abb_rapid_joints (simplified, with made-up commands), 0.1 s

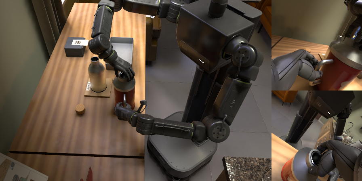R joints 104 42 -110 98 136 -77 -93, 432 -128 217, 1 0 -100, -74 68 -1, 48, tips 13 12 104, 18 72 105, 4 72 105, -11 65 102, -23 68 92. L joints 32 20 -41 87 88 -56 11, 479 -55 111, -50 -71 -50, -82 58 0, 11, tips 13 -28 104, 18 -52 105, 3 -51 105, -11 -52 102, -23 -54 91. Torso joints 762. Base. Camera 824 533 964, -39 -55 -74, -83 56 2
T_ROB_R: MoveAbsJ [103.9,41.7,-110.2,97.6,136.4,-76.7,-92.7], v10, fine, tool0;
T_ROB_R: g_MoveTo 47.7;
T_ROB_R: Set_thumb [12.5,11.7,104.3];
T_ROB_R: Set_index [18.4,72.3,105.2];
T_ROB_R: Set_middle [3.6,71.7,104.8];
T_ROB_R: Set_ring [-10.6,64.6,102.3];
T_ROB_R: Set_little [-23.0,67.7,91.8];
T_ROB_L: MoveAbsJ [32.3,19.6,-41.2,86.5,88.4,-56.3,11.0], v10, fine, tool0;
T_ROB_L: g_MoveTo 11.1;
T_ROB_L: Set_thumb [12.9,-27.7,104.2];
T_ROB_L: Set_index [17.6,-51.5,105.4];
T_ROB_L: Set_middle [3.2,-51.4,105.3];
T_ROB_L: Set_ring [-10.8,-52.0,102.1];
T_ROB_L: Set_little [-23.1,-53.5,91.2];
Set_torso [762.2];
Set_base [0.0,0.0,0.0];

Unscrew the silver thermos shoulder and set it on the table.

T_ROB_R: MoveAbsJ [112.3,30.5,-124.2,92.0,145.1,-82.6,-116.5], v600, fine, tool0;
T_ROB_R: g_MoveTo 32.4;
T_ROB_R: Set_thumb [16.8,54.2,88.1];
T_ROB_R: Set_index [17.3,46.5,101.1];
T_ROB_R: Set_middle [3.9,55.6,102.3];
T_ROB_R: Set_ring [-10.5,63.7,101.7];
T_ROB_R: Set_little [-23.0,68.4,91.8];
T_ROB_L: MoveAbsJ [32.4,19.6,-41.1,86.5,88.5,-56.4,10.8], v10, fine, tool0;
T_ROB_L: g_MoveTo 10.1;
T_ROB_L: Set_thumb [11.9,-28.8,104.2];
T_ROB_L: Set_index [17.6,-51.2,105.0];
T_ROB_L: Set_middle [3.2,-51.6,105.4];
T_ROB_L: Set_ring [-10.8,-52.1,102.1];
T_ROB_L: Set_little [-23.9,-52.7,91.2];
Set_base [0.0,-0.1,0.0];
